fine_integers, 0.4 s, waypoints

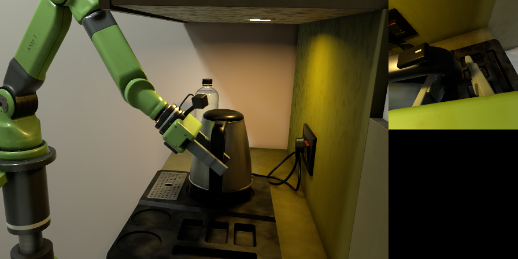R 508 -226 143, 77 -17 -62, -21 -98 0, 50. Camera 401 -932 411, 6 96 -26, 100 -5 2
50767,-22574,14288,27291,-2933,13264,5003

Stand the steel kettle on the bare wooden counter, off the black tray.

50769,-22581,14259,27282,-2933,13272,53
